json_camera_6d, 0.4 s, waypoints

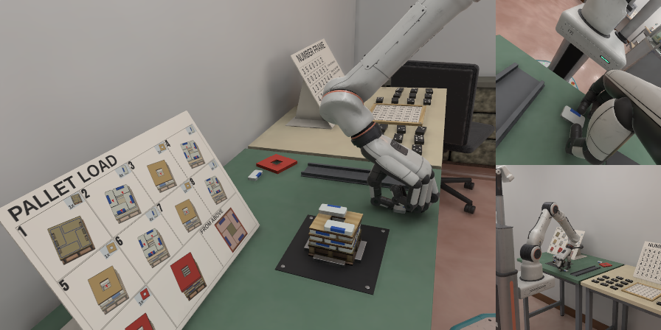R 348 106 852, 8 90 42, 89 12 -44, 10, tips 24 42 154, 25 86 156, 9 62 105, -14 58 94, -30 55 84. Base. Camera 483, -9 -90 -42
{"arm": {"position": [0.348, 0.106, 0.852], "rotation": [0.447, -0.413, 0.794, 0.891, 0.123, -0.437], "gripper": 0.010, "thumb": [0.024, 0.042, 0.154], "index": [0.025, 0.086, 0.156], "middle": [0.009, 0.062, 0.105], "ring": [-0.014, 0.058, 0.094], "little": [-0.030, 0.055, 0.084]}, "base": [0.000, 0.000, 0.000]}

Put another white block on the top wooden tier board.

{"arm": {"position": [0.347, 0.096, 0.847], "rotation": [0.445, -0.412, 0.795, 0.892, 0.123, -0.436], "gripper": 0.000, "thumb": [0.025, 0.049, 0.153], "index": [0.026, 0.081, 0.155], "middle": [0.009, 0.061, 0.096], "ring": [-0.015, 0.058, 0.087], "little": [-0.029, 0.057, 0.079]}, "base": [0.000, 0.000, 0.000]}
